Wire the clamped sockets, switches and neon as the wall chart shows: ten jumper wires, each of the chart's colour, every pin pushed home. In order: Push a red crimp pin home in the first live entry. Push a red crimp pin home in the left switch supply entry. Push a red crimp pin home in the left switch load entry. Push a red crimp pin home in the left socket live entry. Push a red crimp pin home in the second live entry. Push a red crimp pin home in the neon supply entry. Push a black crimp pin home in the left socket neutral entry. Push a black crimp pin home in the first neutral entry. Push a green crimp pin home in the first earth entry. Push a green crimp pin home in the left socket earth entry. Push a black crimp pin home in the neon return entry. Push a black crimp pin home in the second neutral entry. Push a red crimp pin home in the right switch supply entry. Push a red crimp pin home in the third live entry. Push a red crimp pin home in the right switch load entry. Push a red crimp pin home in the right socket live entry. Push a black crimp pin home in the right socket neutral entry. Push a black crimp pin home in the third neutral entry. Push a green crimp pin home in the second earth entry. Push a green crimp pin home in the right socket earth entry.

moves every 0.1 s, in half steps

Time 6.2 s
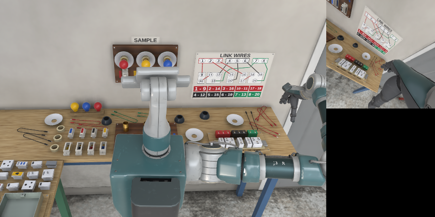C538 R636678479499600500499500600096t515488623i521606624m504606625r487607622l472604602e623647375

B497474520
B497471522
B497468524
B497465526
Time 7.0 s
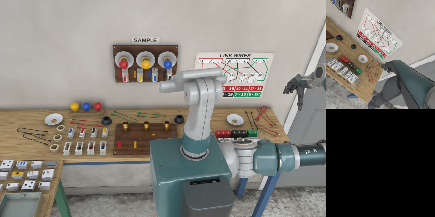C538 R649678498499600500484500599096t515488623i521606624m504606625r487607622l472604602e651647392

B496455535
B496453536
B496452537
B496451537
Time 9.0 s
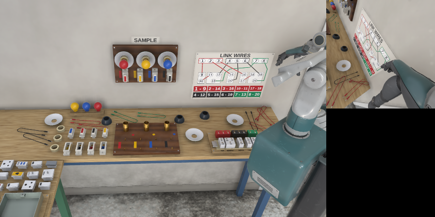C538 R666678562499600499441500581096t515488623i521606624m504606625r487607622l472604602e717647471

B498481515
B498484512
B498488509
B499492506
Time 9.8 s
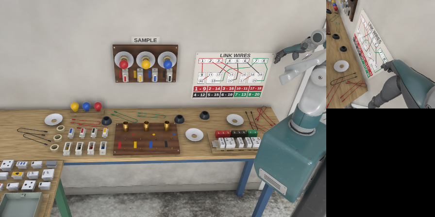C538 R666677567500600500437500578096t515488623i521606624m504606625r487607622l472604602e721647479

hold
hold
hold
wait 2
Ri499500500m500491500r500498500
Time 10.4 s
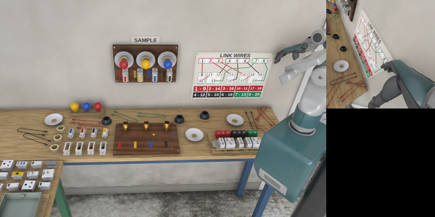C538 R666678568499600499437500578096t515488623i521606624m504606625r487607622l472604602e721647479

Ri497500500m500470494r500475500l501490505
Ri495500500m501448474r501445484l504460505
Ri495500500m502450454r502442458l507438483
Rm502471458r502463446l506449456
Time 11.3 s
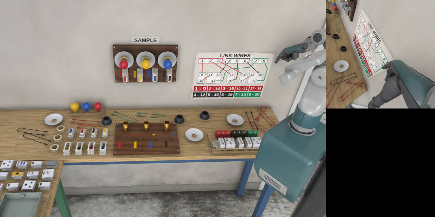C538 R666678568499600499437500578072t515488623i515605624m506544575r490540567l478538563e721647479

Rl501500498
hold
Rl500500499
hold
hold
Rl500501499
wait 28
R499474496500496500500t500504501i500490502
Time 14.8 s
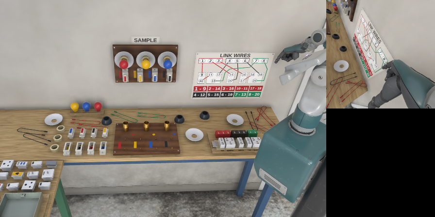C538 R666678568499600499437500578072t515488623i515605624m506544575r491541566l479539560e721647479

R499452490501490499500t500510501i500484501
R494442480506476497500t500511501i500484496
R490446470507462496500t500511500i500488490
R490460462508450497500t500510495i501489483
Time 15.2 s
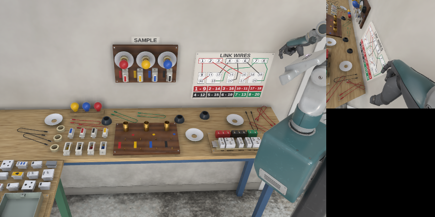C538 R665666564501600503422499563047t515502624i515583618m506544575r491541566l479539560e720648481

R488476458508442497500t500512487i501490487
R490486456510440499500t500512483i501490493
R487492456510440499500t500510487i501490499
R488494455511440500500t501511494i501488500
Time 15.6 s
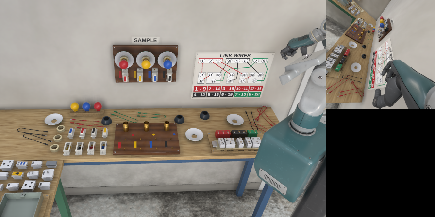C538 R663663555499599511403496524025t516517607i517570608m506544575r491541566l479539560e721650481

R488498455510440501500t502511498i501495500
R490504456509442503500t502511500i501495500
R488512458509442503500t501508500
R490534456509440506500t500505500
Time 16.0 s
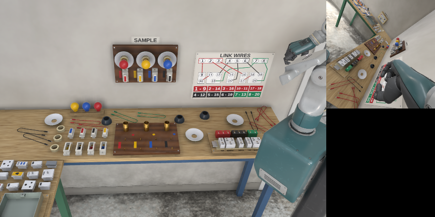C538 R660665546491598517402494481009t518529607i518563608m506543574r491541566l479539560e721652481

R490560456509440506500t500501498i501493497m500500499r500500499l500500499
R491590460507446507500t500497500i500499500m500500499l501500500
R491612463506452506500t500500499i500499499m499500500l501500500
R493624470504460504500t500502500i499503501m500500501r499500500l500500501
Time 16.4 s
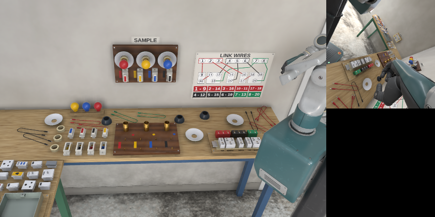C538 R658685539480597516417492446008t518529606i518561607m506543574r491541566l479539560e723653477

R494626475504466504500t500502500
R494626480503472506500
R496626482501478504500
R496628484503480503500
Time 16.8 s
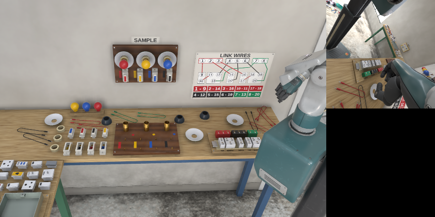C538 R657713535474596513429490431007t518531606i518563608m506543575r490541566l479539560e723654477

R496628484503480503500l500500499
R496626484503480503500
R497622486501482501500
R497610489501484501500
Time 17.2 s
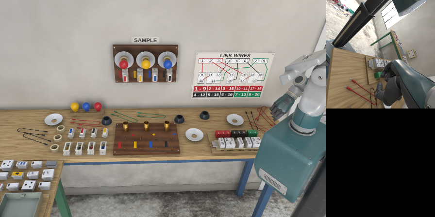C538 R657739532470595510439490421007t518531606i518563608m506543575r490541566l478539559e719657485

R497594492501488501500
R499568493501492501500
R499544493
R499520496
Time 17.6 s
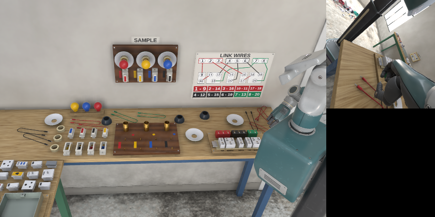C538 R656753531469595509443489418007t518531606i518563608m506543575r490541566l478539559e715660491

hold
R500498497
hold
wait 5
R497498497
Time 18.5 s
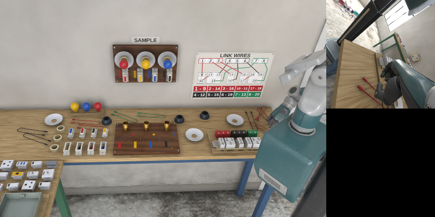C538 R657753531469595509443489418007t518531606i518563608m506543575r490541566l478539559e715661492

hold
R499498496
R499498496
hold
R500498497499498499500t500502500i500498500
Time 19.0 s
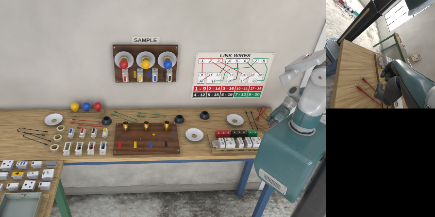C538 R656753530469595509443489418007t518531606i518563608m506543575r490541566l478539559e715661491

R503504497496498490500t501504498i501496498m500500499
R504510496491498480500t500502500i500499500m500500499
R508516494487496470500t500505498i501496498m500500499r500500499
R511522494483496463500t500499501i500501501m500500501r500500501
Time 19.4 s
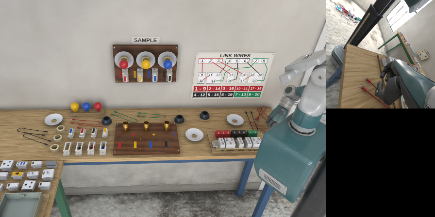C538 R659756529484599501444492418001t518535605i519559606m506543573r490541565l478539559e713662494

R511526494481496459500m500500501r500500501
R510530493483496461500
R508530491487498468500
R506526494493500479500
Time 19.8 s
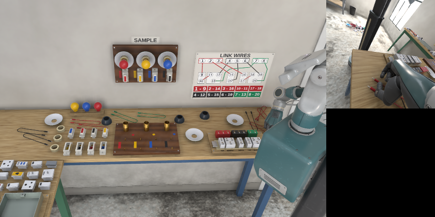C538 R661762528510599490444497417004t518533606i518561608m506543574r490540566l478539559e707667502

R504518496496500490500
R501512496499498496500
hold
R500502497500500500500
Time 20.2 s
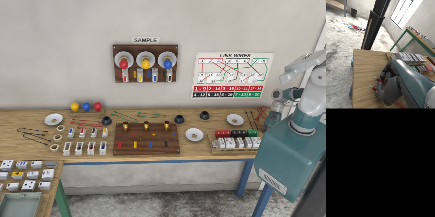C538 R662764528513599489445498417004t518533606i518561608m506543574r490540566l478539559e705669503

Rt499500501
hold
Rt499499501
hold
hold
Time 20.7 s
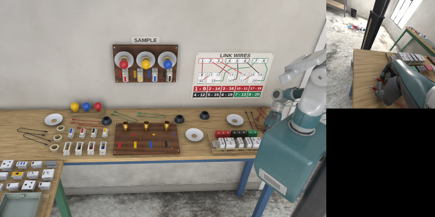C538 R662764528513598489445498417004t518534606i518561608m506543574r490540566l478539559e705669504

R500498497t499498501
R499496496
R496498493t499498501
R493498487t500499501
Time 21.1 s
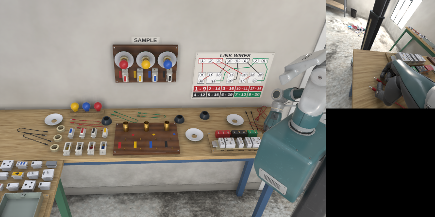C538 R662764527513599489444498417005t517532607i518561608m506543574r490540566l478539559e705669503

R490498485
R489498483t500501500
R491500483
R493500484t500501499
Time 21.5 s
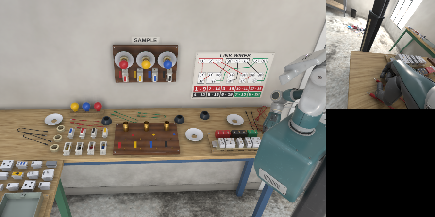C538 R660764525513599489445498417005t517532607i518561608m506543574r490540566l478539559e705669503

R497496494493500504500
R500494500485500510500
R501500501
R501506499
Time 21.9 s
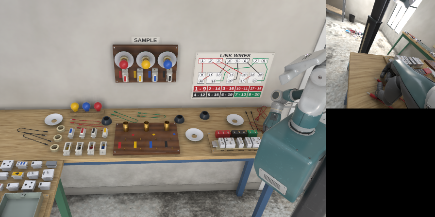C538 R660764524509598482445490417004t517533606i518561608m506543574r490541566l478539559e704670504

R500504497500500500500
hold
hold
R500500497
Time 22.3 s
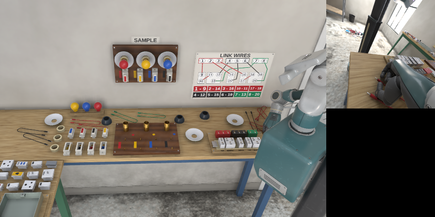C538 R660765524509598482445489417004t517533606i518561608m506543574r490541566l478539559e704670504

R500502497
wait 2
Rt501502500i500498500
R500498497t500504500i500495500
hold
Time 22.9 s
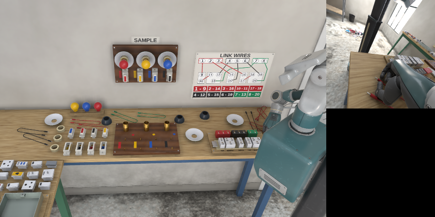C538 R660765524509598482445489417003t517534606i518560608m506543574r490541566l478539559e704670504

Ri500495500
Rt500502500i500495500
Ri500495500
Rt500498500i500499500
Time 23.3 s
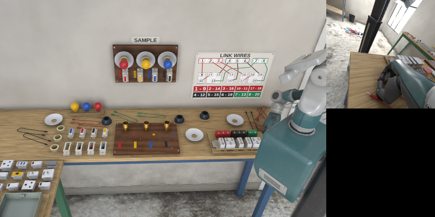C538 R660765524509598482445489417000t517537606i519554608m506543574r490540566l478539559e704670504

Rt502508495i502491494m500500498r500500498l501500499
R500496497t503518488i504484487m500500497r500500497l501500497
R500490497t503517489m500500497
R499480496t503519488i504483488m500500497r500500497l501500497
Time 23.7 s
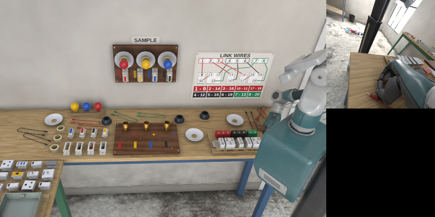C538 R660764524509598482445489417000t518537606i519553607m507543572r490540564l479539557e704670504

R497472497t502519488i504482488m500500497r500500497
R499470499t501520487i504482487m500500497l500501498
R500472497i504481486m500500497r500500497l500501498
Rt502521486i505481485m500500497
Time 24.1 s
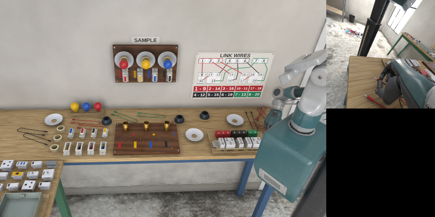C538 R660758524509598482445489417000t519537606i519553608m507543568r490540561l479540554e706668502

R500494497
Rt502522484i505480483m500501498r500501498l500501499
hold
hold
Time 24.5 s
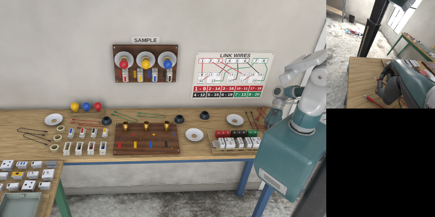C538 R660758524509598482445489417000t519537606i519553608m507544565r490541558l478541553e706668502

R494476503t502523483i505479482m500500499r500501499l500500499
R486452511501500501500
R475432526504500501500t502524482i505478481r500501499
R468422538506500503500
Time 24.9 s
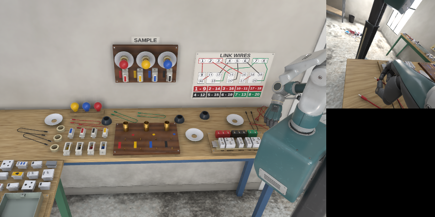C538 R657749527508598483445490417000t519537607i519553608m507544564r490542557l478541552e707666502

R458410551506500503500t502525481i505477480m500501499r500501499
R452402557506502503500
R452396554509502503500t503526479i506476478l500501499
R457392550510500504500e476492524
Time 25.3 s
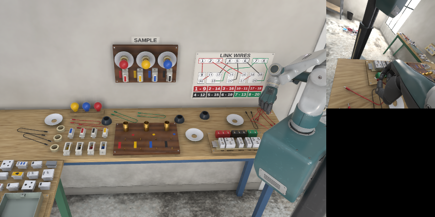C538 R648732538506599487444492417000t519538607i519553609m507545563r490543557l478541552e703666505

R464386540510500504500e478488523
R472380531509500503500e480484520
R480378520509500503500
R487376513509500503500
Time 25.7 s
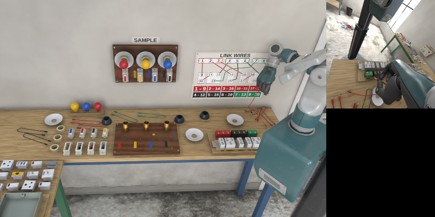C538 R641704548502600494445497417000t519538607i519553609m507545563r490543556l478542551e699663509

R493386504507500504500
R496398501506500503500
R486410497507500504500e483476511
R456420488507498507500e476476516
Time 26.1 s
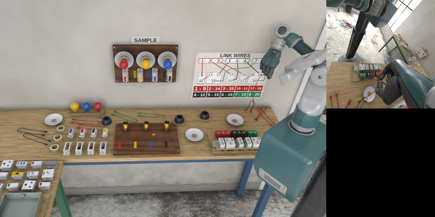C538 R639682549499600499445499417000t519538607i519553609m507545563r490543556l478542551e696659511

R425442476509496511500e476482516
R398478467510496515500e476492516
R389514464513494518500
R397552465513494521500
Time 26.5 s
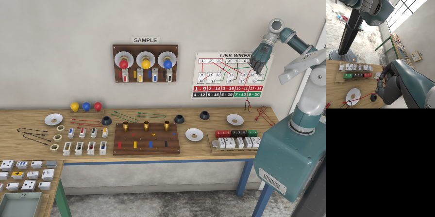C538 R619676544489599507448500415000t519538607i519553609m507545563r490543556l478542551e691657514

R409580470511494523500
R425600474511494523500
R436610479513494521500
R445616482513494521500
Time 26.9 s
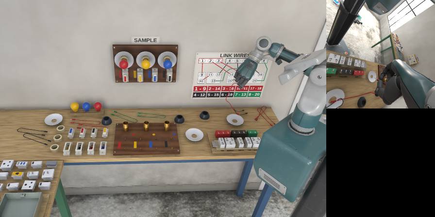C538 R602695539475596514451500413000t519538607i519553609m507545563r490543556l478542551e691662515

R450618482511494523500e507524496
R453620482511492523500e503524497
R455618481513490524500e497530500
R456618476513486527500e493538501
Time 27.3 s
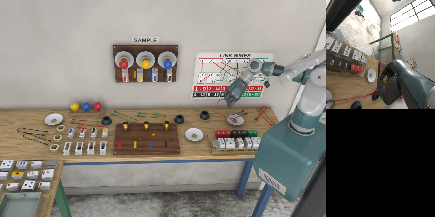C538 R592716536461590519456500410000t519538607i519553609m507545563r490543556l478542551e691668515

R460606469514478534500e494536500
R469584458514466542500e493540499
R476560454514458545500
R480546458512460542500
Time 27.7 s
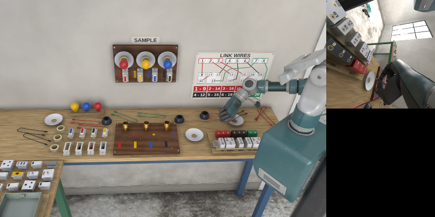C538 R583737528432572515478499403000t519538607i519553609m507545563r490543556l478542551e689676515

R483536466507468535500
R487526476503476525500e486544497
R491516483502484516500t502525479m500500499e491538494
R497506492501492507500
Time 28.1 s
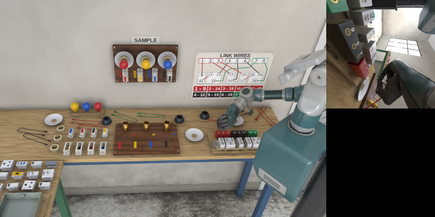C538 R579742522418557503496499400000t519538607i519553609m507545563r490543556l478542551e687684514

hold
R500498497
hold
hold
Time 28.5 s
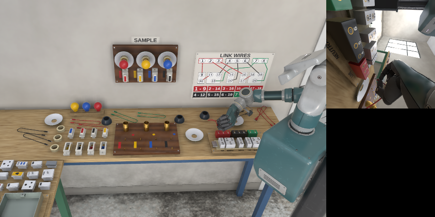C538 R579742522417556502497500400000t519538607i519553609m507545562r490543556l478542551e687685514

hold
hold
hold
hold
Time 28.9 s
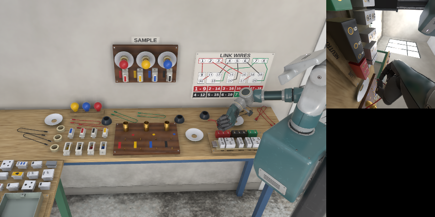C538 R579742522417556502497500400000t519538607i519553609m507545562r490543556l478542551e687685514

hold
hold
R506478503501500496500
R514454511501500490500e511486497
